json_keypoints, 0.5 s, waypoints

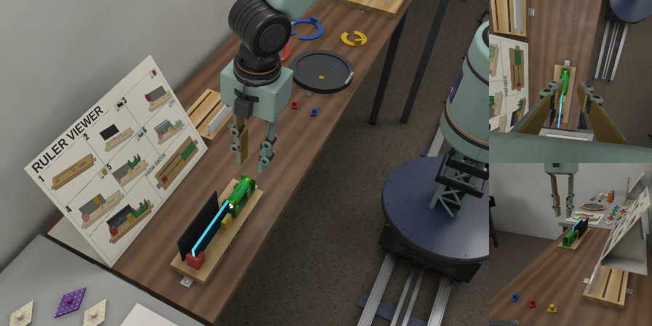R 481 729 980, 1 1 -100, -100 0 -1, 39. Camera 144 1390 1806, 31 -58 -75, -88 -48 1
{"arm": {"points": [479.5, 727.4, 1099.7, 510.5, 729.1, 980.1, 451.7, 729.3, 979.4]}}

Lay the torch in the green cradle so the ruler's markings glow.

{"arm": {"points": [469.4, 715.4, 1111.2, 499.3, 715.5, 991.4, 440.5, 715.8, 991.1]}}
